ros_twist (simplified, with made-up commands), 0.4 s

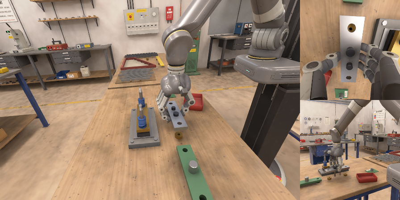R 547 314 928, 0 0 -100, 99 16 0, 44, tips 0 -35 175, 30 32 178, 0 32 178, -30 32 178. Camera 591 803 1261, 10 -87 -48, -99 -8 -7

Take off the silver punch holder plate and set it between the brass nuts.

twist: {linear: {x: 0.000, y: 0.000, z: -0.077}, angular: {x: 0.00, y: 0.00, z: 0.00}}
gripper: {position: 0.029}
thumb: {thumb_x: 0.000, thumb_y: 0.000, thumb_z: 0.000}
index: {index_x: 0.000, index_y: 0.000, index_z: 0.000}
middle: {middle_x: 0.000, middle_y: 0.000, middle_z: 0.000}
ring: {ring_x: 0.000, ring_y: 0.000, ring_z: 0.000}
